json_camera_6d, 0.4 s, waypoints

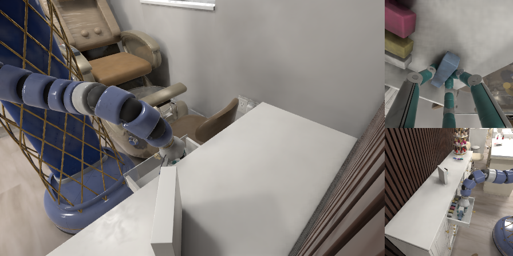R -35 126 766, 33 54 78, -70 -42 58, 17, tips 0 -32 153, 9 5 147, -6 4 147. Camera 1217, -4 -79 -62
{"arm": {"position": [-0.035, 0.126, 0.766], "rotation": [-0.641, 0.731, -0.234, -0.695, -0.424, 0.581], "gripper": 0.017, "thumb": [0.000, -0.032, 0.153], "index": [0.009, 0.005, 0.147], "middle": [-0.006, 0.004, 0.147]}}

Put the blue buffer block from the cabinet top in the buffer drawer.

{"arm": {"position": [-0.035, 0.126, 0.765], "rotation": [-0.641, 0.731, -0.234, -0.695, -0.423, 0.581], "gripper": 0.028, "thumb": [0.000, -0.040, 0.151], "index": [0.014, 0.008, 0.147], "middle": [-0.011, 0.007, 0.146]}}
